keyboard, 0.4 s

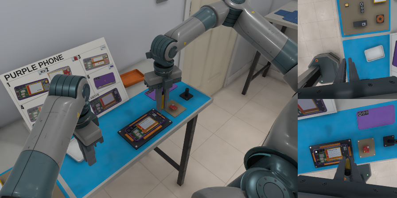R 53 609 653, 1 100 0, 91 0 42, 14. L -172 570 383, 0 100 0, -70 0 71, 9. Base. Camera 1545, 0 66 75, 100 0 0

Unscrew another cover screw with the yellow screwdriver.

R> d2 s2 e47 x14
